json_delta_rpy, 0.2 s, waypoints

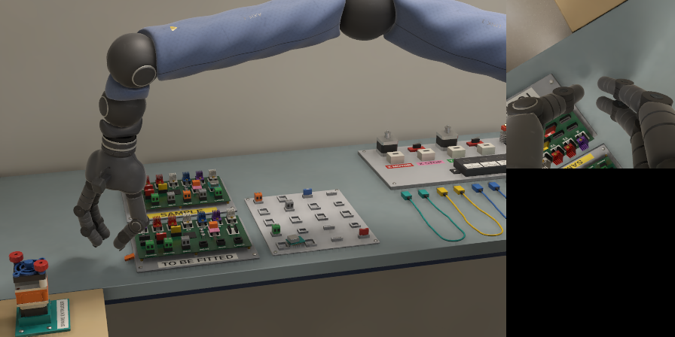R 955 194 59, 17 3 -98, 96 21 18, 17, tips 0 -20 177, 15 18 178, -15 19 178. Base. Camera 6 1234 774, 48 -78 -39, -85 -52 -1

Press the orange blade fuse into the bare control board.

{"arm": {"position": {"x": 2.9, "y": -15.0, "z": -5.2}, "rotation": {"roll": 0.5, "pitch": 0.6, "yaw": -2.0}, "thumb": {"thumb_x": 0.0, "thumb_y": -0.3, "thumb_z": 0.1}, "index": {"index_x": 0.0, "index_y": 0.1, "index_z": 0.0}, "middle": {"middle_x": 0.0, "middle_y": 0.1, "middle_z": 0.0}}, "base": {"forward": 0.0, "left": -0.1, "turn_left": 0.0}}
